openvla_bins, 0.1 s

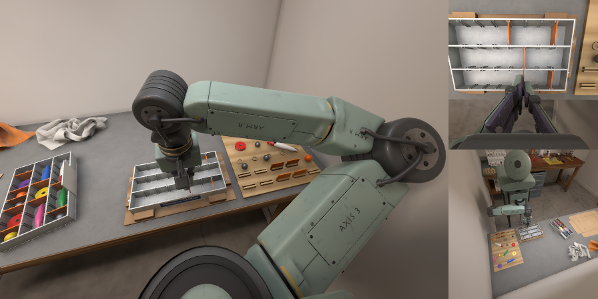R -96 79 445, -3 61 79, 97 -18 17, 2. Base. Head -14 46. Camera 1261, 0 -69 -72

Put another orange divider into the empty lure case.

128 129 129 128 128 128 0 128 128 128 128 128
